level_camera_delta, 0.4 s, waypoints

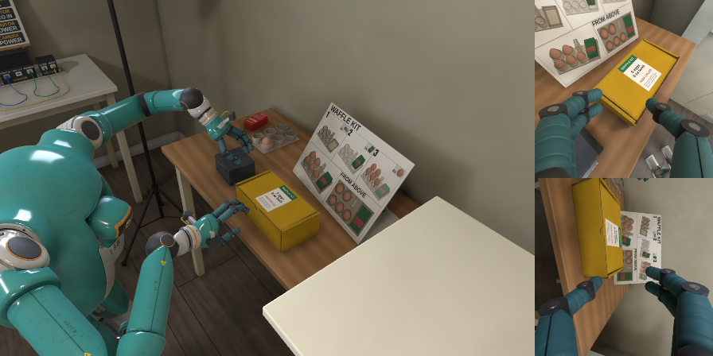R -81 732 736, 67 30 68, 26 -95 17, 60, tips 0 -39 146, 12 38 147, -12 38 146. L -82 717 1021, 66 71 -25, -36 0 -93, 60, tips 0 39 146, 12 -37 147, -12 -38 147. Base. Camera 916, 0 62 78, 100 0 0

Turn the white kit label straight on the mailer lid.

done
